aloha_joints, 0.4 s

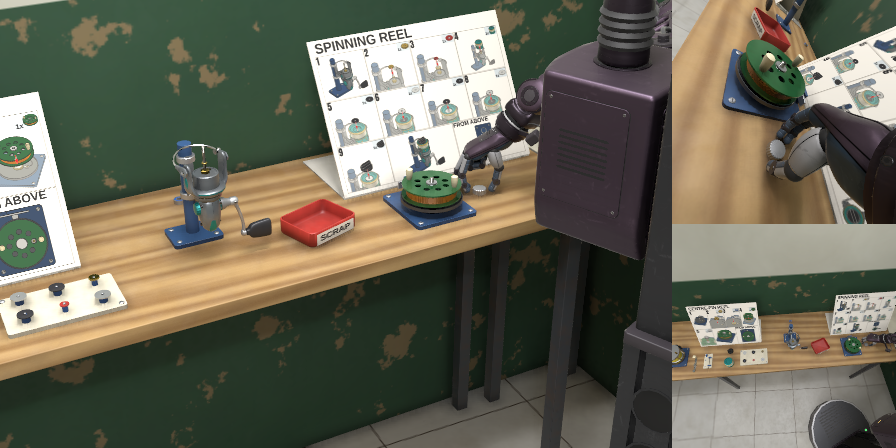R joints 84 70 -120 88 117 -20 -40, 478 -338 775, 0 0 -100, 82 58 0, 32, tips 13 17 104, 20 62 105, 6 61 105, -9 34 52, -18 32 47. Torso joints 625. Base. Camera -490 1082 1620, 60 -64 -48, -73 -68 -2
[1.464, 1.222, -2.098, 1.537, 2.044, -0.353, -0.699, 0.40, 0.013, 0.017, 0.104, 0.020, 0.062, 0.105, 0.006, 0.061, 0.105, -0.009, 0.034, 0.052, -0.018, 0.032, 0.047, 0.625, 0.000, 0.000, 0.000]

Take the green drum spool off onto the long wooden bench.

[1.672, 1.316, -2.127, 1.693, 1.821, -0.471, -0.422, 0.40, 0.013, 0.016, 0.104, 0.020, 0.062, 0.106, 0.006, 0.062, 0.105, -0.009, 0.034, 0.054, -0.018, 0.032, 0.049, 0.625, 0.000, 0.000, 0.000]
